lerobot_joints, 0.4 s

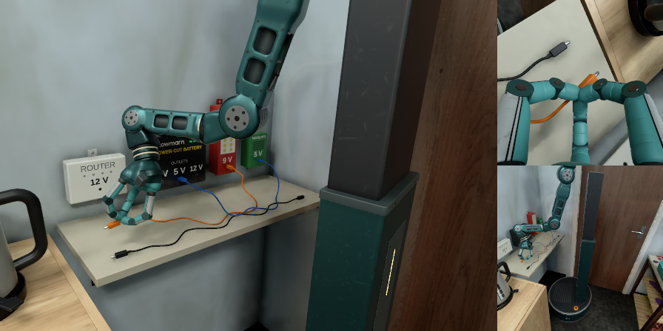R joints -18 9 80 22 -113 -4, 378 203 60, 14 47 -87, 93 24 28, 0, tips 0 -9 136, 5 3 134, -9 5 137. Torso joints 837. Base. Camera -286 631 433, 56 -78 -29, -80 -59 5
{"j1.pos": -18.4, "j2.pos": 8.9, "j3.pos": 80.4, "j4.pos": 22.4, "j5.pos": -112.9, "j6.pos": -3.8, "grip.pos": 0, "thumb_x.pos": 0.0, "thumb_y.pos": -9.4, "thumb_z.pos": 136.2, "index_x.pos": 4.5, "index_y.pos": 2.6, "index_z.pos": 134.0, "middle_x.pos": -8.6, "middle_y.pos": 5.0, "middle_z.pos": 136.6, "t1.pos": 836.6, "forward.pos": 0.0, "left.pos": 0.0, "turn_left.pos": 0.0}

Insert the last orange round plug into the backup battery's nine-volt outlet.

{"j1.pos": -12.7, "j2.pos": 1.7, "j3.pos": 92.4, "j4.pos": 27.6, "j5.pos": -110.9, "j6.pos": 7.6, "grip.pos": 0, "thumb_x.pos": 0.0, "thumb_y.pos": 3.6, "thumb_z.pos": 126.3, "index_x.pos": -9.5, "index_y.pos": -5.4, "index_z.pos": 122.1, "middle_x.pos": 9.4, "middle_y.pos": -5.0, "middle_z.pos": 120.7, "t1.pos": 836.6, "forward.pos": 0.0, "left.pos": 0.0, "turn_left.pos": 0.0}
